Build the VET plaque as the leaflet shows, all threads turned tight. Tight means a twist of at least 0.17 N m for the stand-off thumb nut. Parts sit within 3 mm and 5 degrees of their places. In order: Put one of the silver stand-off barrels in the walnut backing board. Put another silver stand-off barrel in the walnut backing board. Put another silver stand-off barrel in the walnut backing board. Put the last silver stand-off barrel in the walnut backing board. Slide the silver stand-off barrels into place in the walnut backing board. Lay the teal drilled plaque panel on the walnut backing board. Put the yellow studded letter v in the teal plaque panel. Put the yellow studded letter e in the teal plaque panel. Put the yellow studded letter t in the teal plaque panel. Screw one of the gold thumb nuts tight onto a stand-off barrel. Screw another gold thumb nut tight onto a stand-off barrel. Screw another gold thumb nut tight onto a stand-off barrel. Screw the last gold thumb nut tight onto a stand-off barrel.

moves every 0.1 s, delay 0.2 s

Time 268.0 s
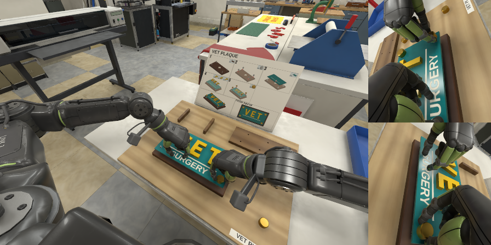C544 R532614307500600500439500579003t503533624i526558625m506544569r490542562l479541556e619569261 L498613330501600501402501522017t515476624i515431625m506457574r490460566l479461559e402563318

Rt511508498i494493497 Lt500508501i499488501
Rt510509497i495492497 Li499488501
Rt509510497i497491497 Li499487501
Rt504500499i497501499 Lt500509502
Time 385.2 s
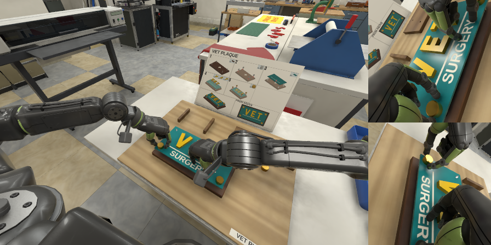C544 R515614318500600500439500579019t515523624i515570626m506544574r490540566l479539560e604551279 L481612340500600500404501471012t507473624i525436625m507456570r490458563l478459556e390557304

Ri500503500 Lt501489498i500511498
Lt500487498i501513498
Lt497489498
Li503511497
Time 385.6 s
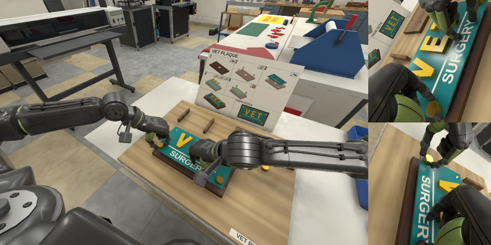C544 R515614318500600500439500579019t515523624i515571625m506544575r490540566l479539560e604551279 L481612340500600500404501471011t518472624i515436626m507456570r490458563l478459556e390557304

Lt496489497i504511496
Lt496488497i505512496
Lt495487497i504512496
Lt496486498i504513497
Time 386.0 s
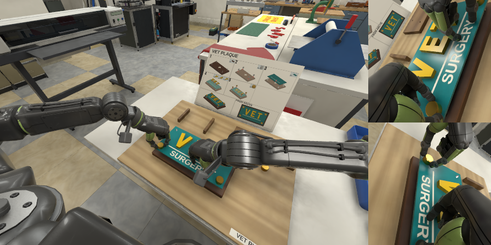C544 R515614318500600500439500579019t515523624i515571625m506544575r490540566l479539560e604551279 L481612340500600500404501471010t516471624i517438626m507456570r490458563l478459556e390557305

Lt497485498
Lt498485498i501512497
Li499512496
Lt496497499i504501500
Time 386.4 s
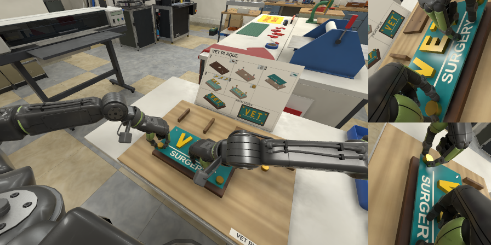C544 R515614318500600500439500579019t515523624i515571625m506544575r490540566l479539560e604551279 L481612340500600500404500471007t508470625i525441626m507456570r490458563l478459556e390557304

Ri499502500 Lt495499499i505497500
Lt496501499
Lt502504499i498494500
Ri500501501 Lt510506500i491493500
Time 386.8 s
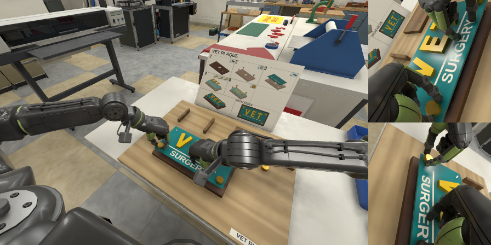C544 R515614318500600500439500579019t515523624i515571625m506544575r490540566l479539560e604551279 L481612340500600500404500471005t502469624i529443626m507456570r490458563l478459556e390557304

Lt515506500i485493500
Lt514503500i488497500
Lt508498499i493503499
Lt503491499i499509499
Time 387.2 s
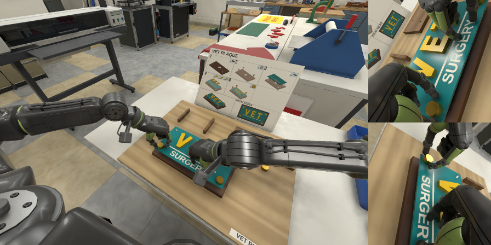C544 R515614318500600500439500579019t515523625i515571625m506544574r490540566l479539560e603551279 L481612340500600500404501471014t510474624i522435626m507456570r490458563l478459556e390557304

Lt500488498i501513498
Lt498489498
Ri500502500 Lt497490498i502511497
Lt497489498i503511497
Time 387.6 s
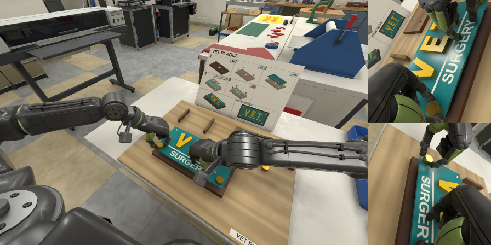C544 R515614318500600500439500579019t515523625i515571626m506544574r490540566l479539560e604551279 L481612340500600500404501471011t518472624i515437626m507456570r490458563l478459556e390557304

Lt496488497i504512496
Lt496487497i505512496
Lt495486497i505512496
Lt496486498i504513497
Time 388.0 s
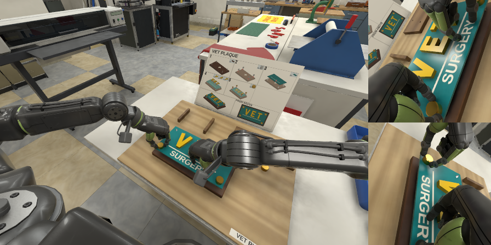C544 R515614318500600500439500579019t515523624i515571625m506544575r490540566l479539560e604551279 L481612340500600500404501471010t515471624i518438626m507456570r490458563l478459556e390557305

Lt497485498
Li500512497
Lt496496499i503501500
Rt503500500 Lt494498499i504498500
